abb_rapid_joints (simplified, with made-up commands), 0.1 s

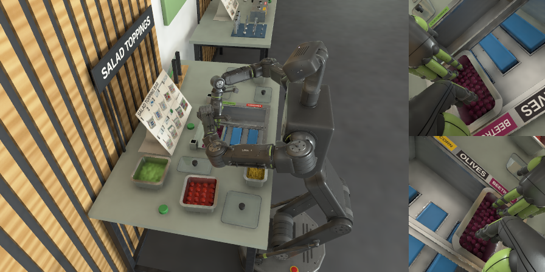R joints 61 62 -70 97 92 -75 -59, 436 -314 889, 1 -32 -95, 1 95 -32, 95, tips 15 -10 124, 21 97 127, 4 103 126, -12 105 121, -28 102 104. L joints 73 -5 -86 67 78 -71 -20, 441 -140 887, 1 32 -95, 1 95 32, 96, tips 15 11 123, 21 -99 126, 4 -103 126, -12 -105 121, -28 -103 103. Torso joints 450. Base. Camera 175 1002 2019, 19 -70 -68, -98 -21 -5
T_ROB_R: MoveAbsJ [61.4,62.0,-70.1,96.7,91.5,-75.2,-59.3], v10, fine, tool0;
T_ROB_R: g_MoveTo 95.0;
T_ROB_R: Set_thumb [14.7,-10.0,123.7];
T_ROB_R: Set_index [20.9,97.5,126.7];
T_ROB_R: Set_middle [4.1,102.6,125.7];
T_ROB_R: Set_ring [-12.3,104.7,121.3];
T_ROB_R: Set_little [-28.0,101.8,103.7];
T_ROB_L: MoveAbsJ [73.2,-5.0,-85.5,67.1,78.1,-71.1,-20.0], v10, fine, tool0;
T_ROB_L: g_MoveTo 96.0;
T_ROB_L: Set_thumb [14.8,10.8,123.4];
T_ROB_L: Set_index [20.9,-99.0,126.3];
T_ROB_L: Set_middle [3.8,-102.8,125.6];
T_ROB_L: Set_ring [-12.3,-104.7,121.2];
T_ROB_L: Set_little [-28.2,-103.2,102.9];
Set_torso [450.2];
Set_base [0.0,0.0,0.0];

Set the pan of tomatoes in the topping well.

T_ROB_R: MoveAbsJ [63.8,61.7,-69.0,98.7,92.3,-78.3,-56.4], v200, fine, tool0;
T_ROB_R: g_MoveTo 95.4;
T_ROB_R: Set_thumb [14.7,-10.3,123.8];
T_ROB_R: Set_index [20.7,104.3,124.5];
T_ROB_R: Set_middle [4.4,103.8,125.4];
T_ROB_R: Set_ring [-12.3,104.8,121.2];
T_ROB_R: Set_little [-28.1,103.1,103.4];
T_ROB_L: MoveAbsJ [76.3,-1.7,-85.1,72.2,80.7,-73.0,-18.1], v300, fine, tool0;
T_ROB_L: Set_thumb [14.9,10.6,123.1];
T_ROB_L: Set_index [21.0,-103.6,125.0];
T_ROB_L: Set_middle [3.8,-103.7,125.2];
T_ROB_L: Set_ring [-12.2,-104.8,121.1];
T_ROB_L: Set_little [-27.9,-104.2,102.9];
Set_base [0.0,0.1,0.0];
